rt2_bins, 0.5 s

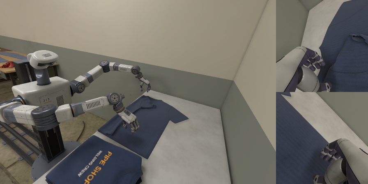R 661 153 70, 6 1 -100, 97 21 6, 43, tips 15 18 124, 21 75 125, 4 75 125, -13 76 122, -27 78 109. L 500 661 104, 0 1 -100, -90 -43 0, 42, tips 15 -18 125, 21 -75 125, 4 -76 125, -13 -76 122, -28 -78 109. Base. Camera 972 -380 615, -42 80 -42, 86 50 8

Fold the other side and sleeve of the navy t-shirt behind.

0 156 138 119 126 139 133 142 128 128 128 128 128 128 128 128 128 128 128 128 128 128 128 128 128 128 128 128 128 144 128 128 128 128 128 128 128 128 128 128 128 128 128 128 128 128 128 128
